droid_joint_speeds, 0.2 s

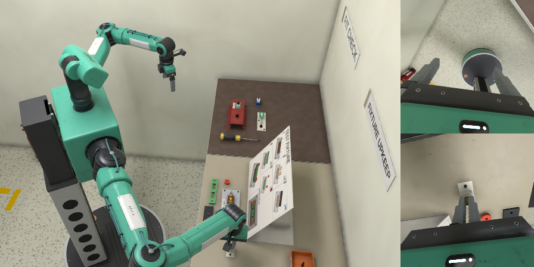R joints 72 90 -90 109 -95 73 -41, 428 -549 40, -1 1 -100, -87 50 1, 6. L joints 96 62 -85 120 98 -98 59, 485 290 228, 0 0 -100, 0 -100 0, 110. Torso joints 623. Base. Camera 41 -1209 1437, 26 65 -71, 92 -39 -2

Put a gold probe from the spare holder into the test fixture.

[0.08, 0.06, 0.13, 0.07, 0.07, 0.20, -0.01, 1.00, 0.00, 0.00, 0.00, 0.00, 0.00, 0.00, 0.00, 0.00, 0.000, 0.000, 0.000, 0.00]
